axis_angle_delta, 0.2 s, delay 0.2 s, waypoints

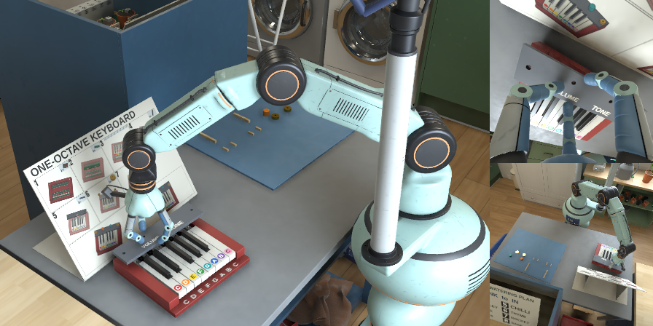R 407 488 78, 0 0 -100, 5 -100 0, 43, tips 0 -21 142, 32 12 145, -31 11 145. Base. Camera -574 1156 1140, 57 -58 -59, -71 -71 1

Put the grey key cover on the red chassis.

position: -0.1 0.1 -0.5; rotation: -0.73 0.48 -0.49 0.5; gripper: 2.8; thumb: 0.0 -0.1 0.0; index: -1.7 -0.3 -0.5; middle: 1.8 -0.3 -0.5
base: 0.0 0.0 0.0
